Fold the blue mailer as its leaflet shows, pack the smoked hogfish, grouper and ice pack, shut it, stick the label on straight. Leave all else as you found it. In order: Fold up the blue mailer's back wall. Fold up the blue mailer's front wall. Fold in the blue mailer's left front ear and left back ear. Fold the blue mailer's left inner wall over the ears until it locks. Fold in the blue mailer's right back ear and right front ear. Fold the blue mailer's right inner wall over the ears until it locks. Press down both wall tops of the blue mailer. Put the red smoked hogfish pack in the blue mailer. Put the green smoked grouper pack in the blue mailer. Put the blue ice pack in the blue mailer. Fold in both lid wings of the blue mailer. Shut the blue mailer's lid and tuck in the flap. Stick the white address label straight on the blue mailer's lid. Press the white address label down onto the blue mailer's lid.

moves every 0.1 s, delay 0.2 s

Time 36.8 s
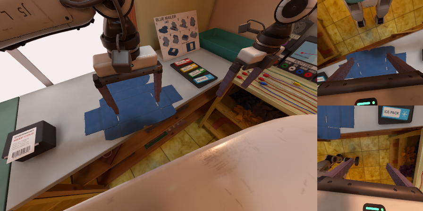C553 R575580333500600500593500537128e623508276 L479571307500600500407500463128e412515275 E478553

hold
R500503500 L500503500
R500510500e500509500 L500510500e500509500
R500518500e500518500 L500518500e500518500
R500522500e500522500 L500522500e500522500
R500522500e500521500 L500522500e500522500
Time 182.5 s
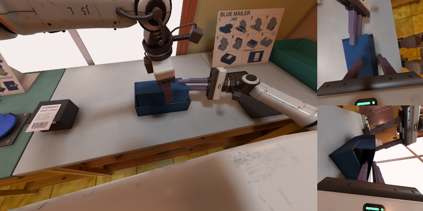C554 R520581341402513514493407536016e623566266 L506577323519597513514511402062e423508287 E486554

R535498505e499508490
R523499503e498507494 L500501500
R508501501e499503499
hold
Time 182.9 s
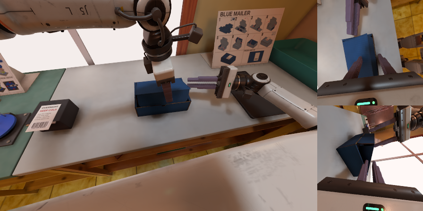C554 R533580343402513515493407536016e622569262 L506577323519597513514511402062e423508287 E486554

hold
hold
hold
R505497500489506491534e509483495 L502506499
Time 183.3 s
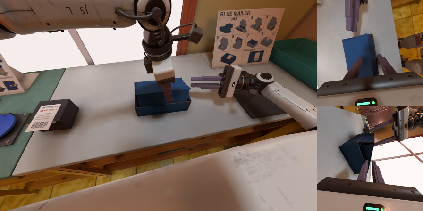C554 R533580343402513514493407536016e622569262 L506577323519597513514511402062e423508286 E486554

R510494500477512482500e520458493 L503511497
R512492498474514479500e523435500 L503515495
R511492498474514479500e516430508 L502518495
R510492498473514479500 L501519497
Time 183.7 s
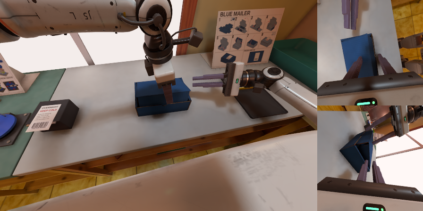C554 R536579343408533521484419556038e629553261 L506580323519597514514511402062e424509287 E486554

R510492497473514479500 L500519498
R511492497473514478500 L500516499
R511492497474514479500 L500508500
R509494497479512483500 L500491500e500492498
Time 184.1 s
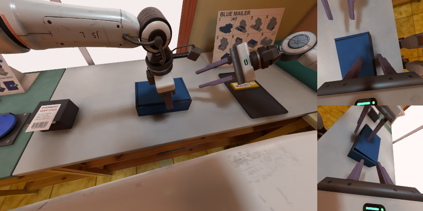C554 R541575342429568517478455586050e629525269 L507588321519597513514511402062e423513288 E486554

R506496498485508488500 L500478500
R503497499492504494500 L500481500
R501499500 L500493500
hold
